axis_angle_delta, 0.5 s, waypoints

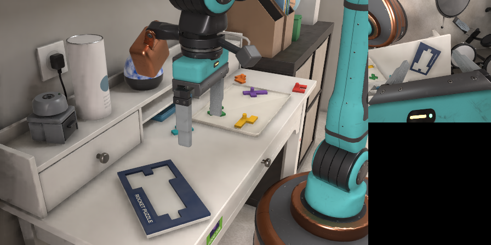R 263 572 259, 0 0 -100, 0 100 0, 110. Camera 18 1093 558, 42 -78 -46, -89 -46 -1

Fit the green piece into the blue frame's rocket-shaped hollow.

position: 1.3 -3.4 -1.1; rotation: -0.02 0.02 1.00 5.2; gripper: 4.0
